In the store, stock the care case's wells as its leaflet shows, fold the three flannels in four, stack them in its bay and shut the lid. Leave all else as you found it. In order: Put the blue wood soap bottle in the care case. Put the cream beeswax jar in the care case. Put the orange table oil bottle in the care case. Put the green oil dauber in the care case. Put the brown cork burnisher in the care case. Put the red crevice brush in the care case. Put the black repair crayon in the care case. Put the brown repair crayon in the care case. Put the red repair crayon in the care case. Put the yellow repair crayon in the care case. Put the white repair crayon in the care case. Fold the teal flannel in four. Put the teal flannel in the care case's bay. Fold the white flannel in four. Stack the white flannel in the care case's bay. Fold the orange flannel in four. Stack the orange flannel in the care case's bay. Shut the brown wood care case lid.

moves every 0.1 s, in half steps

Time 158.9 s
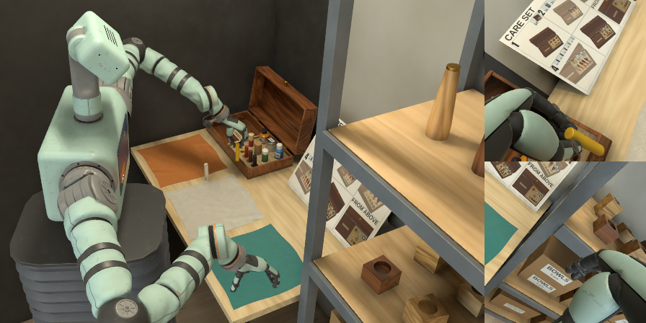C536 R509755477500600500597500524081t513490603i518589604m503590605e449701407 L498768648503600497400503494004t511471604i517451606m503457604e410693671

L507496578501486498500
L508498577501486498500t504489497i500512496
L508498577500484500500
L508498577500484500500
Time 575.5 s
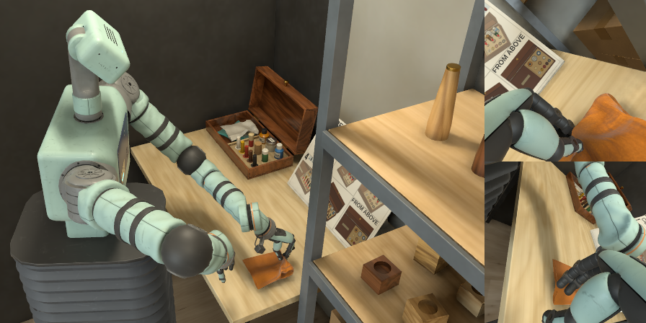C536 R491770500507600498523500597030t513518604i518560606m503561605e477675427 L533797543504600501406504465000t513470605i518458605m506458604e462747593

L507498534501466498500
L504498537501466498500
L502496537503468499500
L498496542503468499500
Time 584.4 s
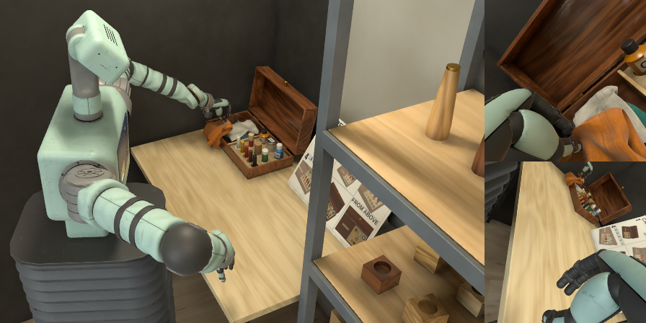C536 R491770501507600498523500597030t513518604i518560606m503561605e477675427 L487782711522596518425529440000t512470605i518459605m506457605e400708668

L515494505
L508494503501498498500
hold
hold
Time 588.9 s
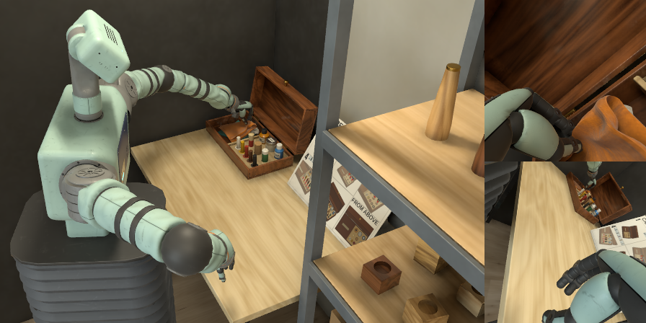C536 R491770501507600498523500597030t513518604i518560606m503561605e477675427 L507791722516598514427521435000t512470605i518459605m506457605e433715664

hold
Lt504471487
Lt503480492i498510495m498503498
Lt501497498i500494500m498492500
Lt501509499i501484500m499485500
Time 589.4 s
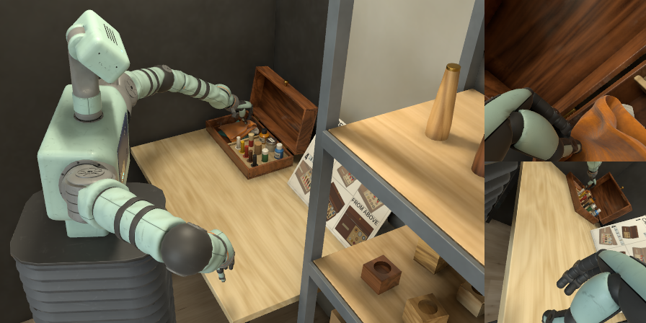C536 R491770501507600498523500597030t513518604i518560606m503561605e477675427 L507791722516598514427521435000t511470604i515457605m504456605e433715664

Lt502512500i503480501m499483501
Lt501514501i502484500
Lt500507501i500493500m499495501
Lt500502500i500500499m500499500
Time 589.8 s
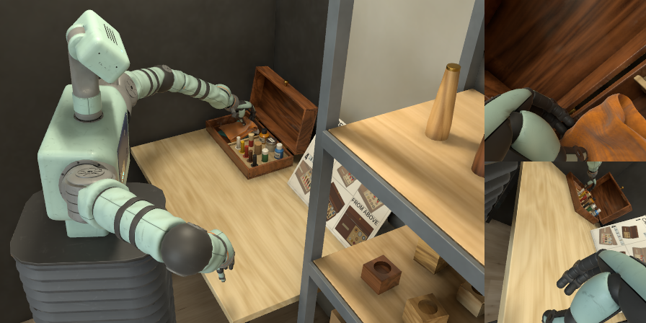C536 R491770501507600498523500597030t513518604i518560606m503561605e477675427 L507791722516598514427521435029t513482605i518439605m503440606e433715664

hold
Li500501500
hold
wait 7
L499490496506500496500
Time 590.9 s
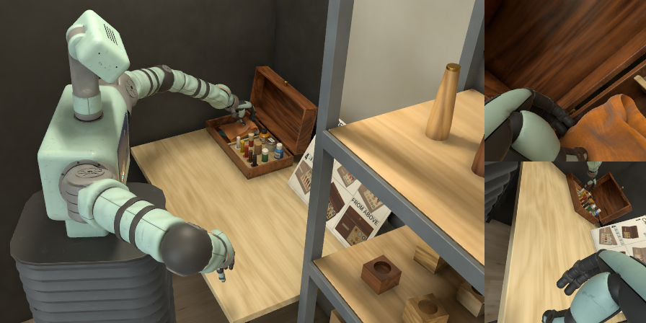C536 R491770501507600498523500597030t513518604i518560606m503561605e477675427 L507791722516598514427521435028t513481604i518440605m503440605e433715664

L503482497510500489500
L504470499511500485500
L503462499514500484500
L499454497513502487500
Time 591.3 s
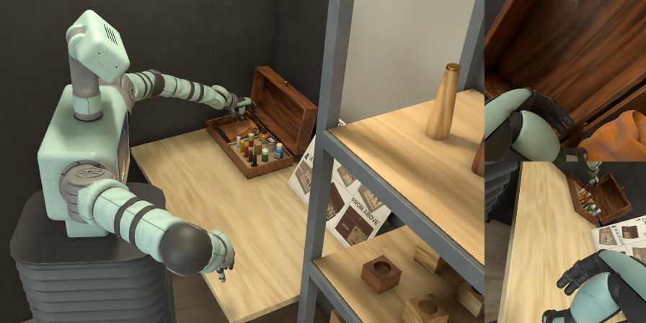C536 R491770501507600498523500597030t513518604i518560606m503561605e477675427 L508785722526594523430535437028t513481604i518440605m503440605e424719664

L496452494506504494500
L489458483501506496500
L481464475500506500500e463468515
L476466471499506502500e463464515
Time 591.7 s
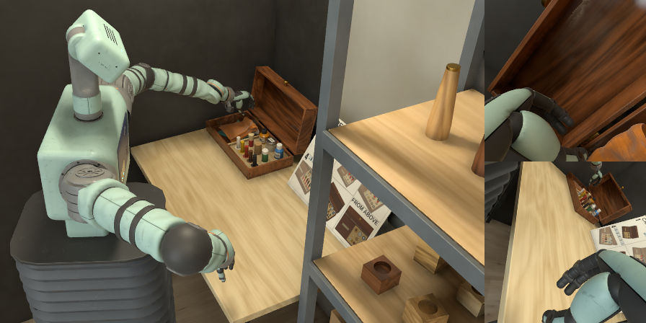C536 R491770501507600498523500597030t513518604i518560606m503561605e477675427 L506776719528593524428537441028t513481604i518440605m503440605e416715667

L475468468499508502500e462464512
L475472468497508501500
L475472468497508501500
L475472468497508501500
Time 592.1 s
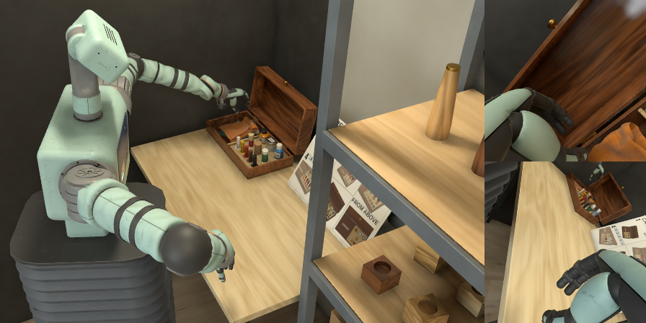C536 R491770501507600498523500597030t513518604i518560606m503561605e477675427 L500770712528594521424535445028t513481604i518440605m503440605e408707669

L476474466500508500500
L476476464501508498500
L475478462501506498500
L475478462501506496500
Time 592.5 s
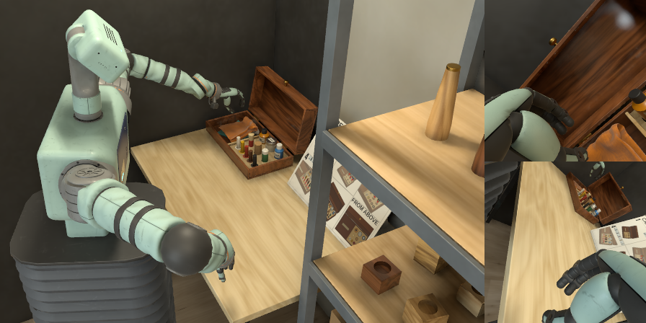C536 R491770501507600498523500597030t513518604i518560606m503561605e477675427 L495766704530593520422536449028t513481604i518440605m503440605e400702669

L477478463501506496500
L477478463503506497500
L477480463503506497500
L478482465501506496500
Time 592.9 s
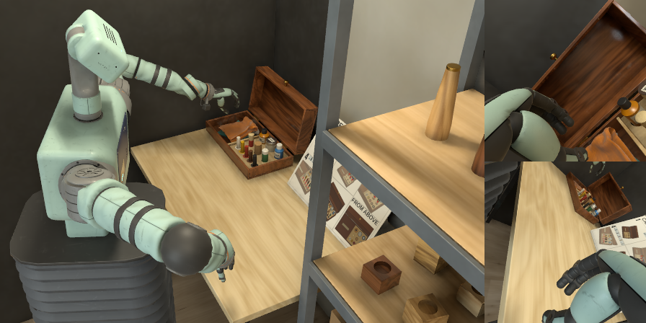C536 R491770501507600498523500597030t513518604i518560606m503561605e477675427 L491762696533592520421539453028t513481604i518440605m503440605e391701668

L482484471501506496500
L486486478
L489488483501502498500
L493492489
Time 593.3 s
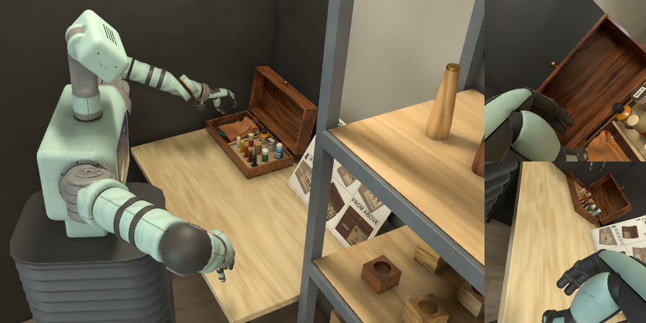C536 R491770501507600498523500597030t513518604i518560606m503561605e477675427 L488760692536591520420541456028t513481604i518440605m503440605e386701667

hold
hold
L506506506499500504500t500503500i500497500m500497500
L514516515496498507500t500509500i500491500m500492500
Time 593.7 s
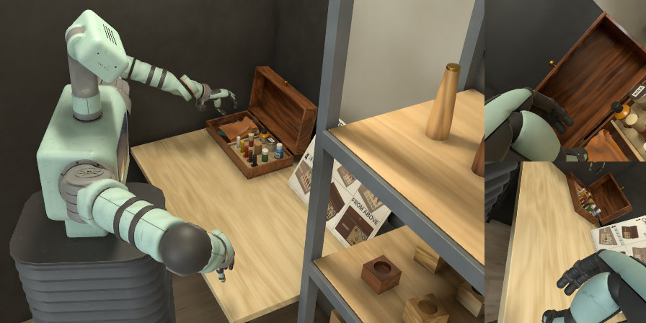C536 R491770501507600498523500597030t513518604i518560606m503561605e477675427 L489761693534592519420539455031t513482604i518439605m503439605e387700667

L520522522492496510500m500492500
L524526527492494512500
L527528532494494513500
L526528534493494515500
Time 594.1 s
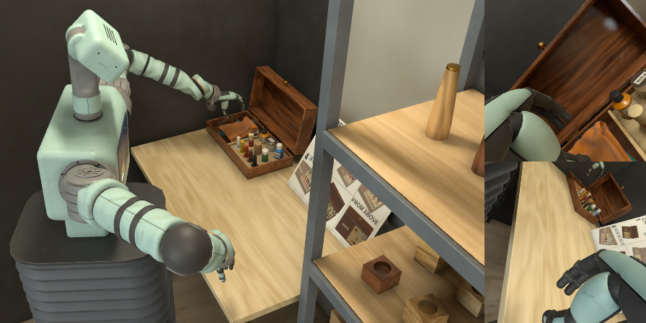C536 R491770501507600498523500597030t513518604i518560606m503561605e477675427 L495769700525596515418529450045t513490604i518431605m503432605e399698670

L527528532491492514500
L527530532491492514500
L524534527494496513500
L524536523494498511500
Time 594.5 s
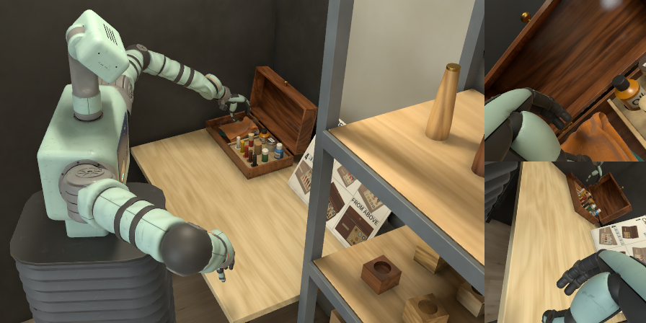C536 R491770501507600498523500597030t513518604i518560606m503561605e477675427 L501777707514599509418517445045t513490604i518431605m503432605e413699670

L522538516495498509500
L518534510496498507500
L511526504498500506500
L508516503499500504500
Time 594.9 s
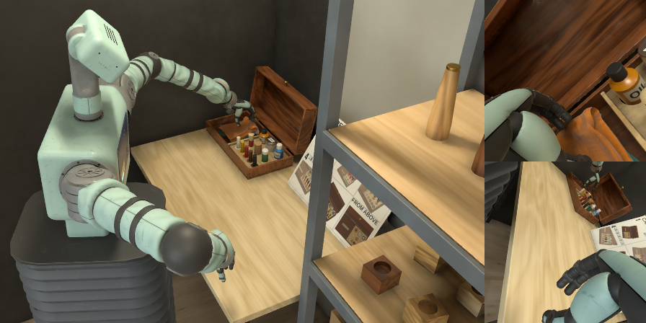C536 R491770501507600498523500597030t513518604i518560606m503561605e477675427 L504784709509599506418511444045t513490604i518431605m503432605e422705669

L504506501
hold
hold
L499498497
L499500497499500502500
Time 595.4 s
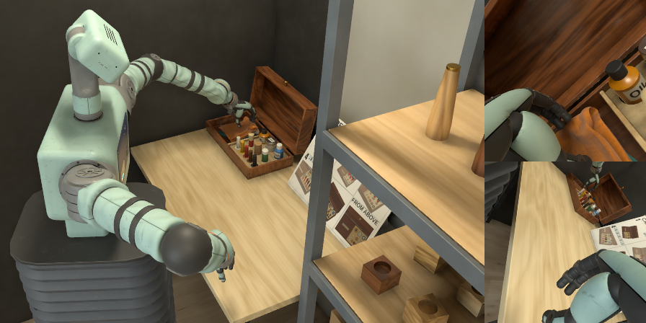C536 R491770501507600498523500597030t513518604i518560606m503561605e477675427 L505785710509599506418511443045t513490604i518431605m503432605e424707668

L499504497
L501506498
L501506498
L501506498499500502500
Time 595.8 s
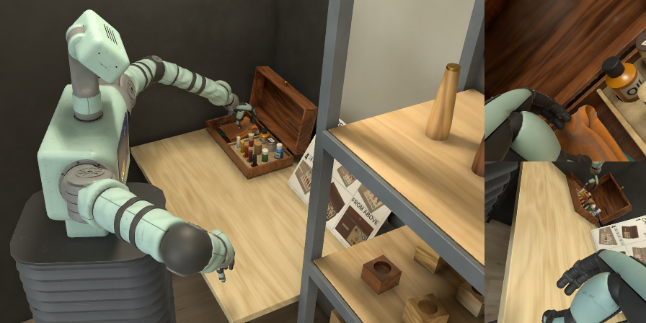C536 R491770501507600498523500597030t513518604i518560606m503561605e477675427 L505787710508600506418510443045t513490604i518431605m503432605e425708667

L501506498
L500506500
L500508500
L500508500499500502500
